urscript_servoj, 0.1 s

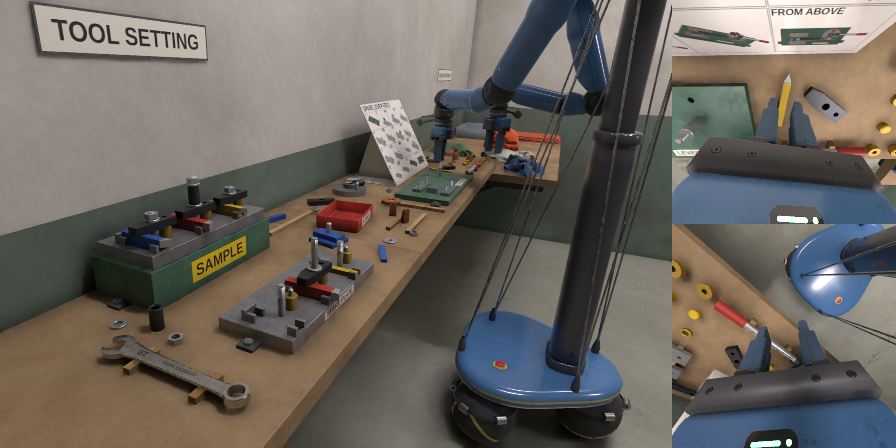R joints 5 -30 131 0 -101 -58, 250 -231 100, 0 0 -100, -79 61 0, 40. L joints -46 29 59 0 -88 -145, 440 -164 57, 0 0 -100, -20 -98 0, 20. Torso joints 826. Base. Camera 53 1572 375, 41 -85 -33, -90 -44 3
servoj([0.0877, -0.5200, 2.2881, -0.0003, -1.7712, -1.0065]) # right
rq_move(147) # right
servoj([-0.8116, 0.5061, 1.0227, -0.0013, -1.5318, -2.5307]) # left
rq_move(201) # left
set_torso([0.826])
set_base([0.000, 0.000, 0.0000])

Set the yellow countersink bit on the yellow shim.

servoj([0.0888, -0.5195, 2.2878, -0.0001, -1.7714, -1.0075]) # right
servoj([-0.8117, 0.5141, 0.9811, -0.0013, -1.4985, -2.5306]) # left
set_base([0.000, 0.000, -0.0001])
